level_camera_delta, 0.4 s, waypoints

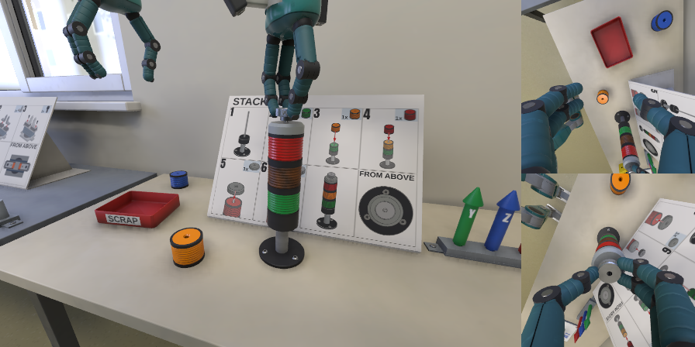R 38 8 312, 0 100 0, -31 0 95, 20, tips 0 -19 145, 12 19 146, -12 18 146. L -231 -48 400, 0 100 0, 58 0 81, 64, tips 0 41 146, 12 -40 146, -12 -40 146. Base. Head 17 19. Camera 255, 0 32 95, 100 0 0

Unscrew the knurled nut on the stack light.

R500500501500390500485t500512495i500492497m500491497 L500499500500500500501t500500500i500499499m500499499
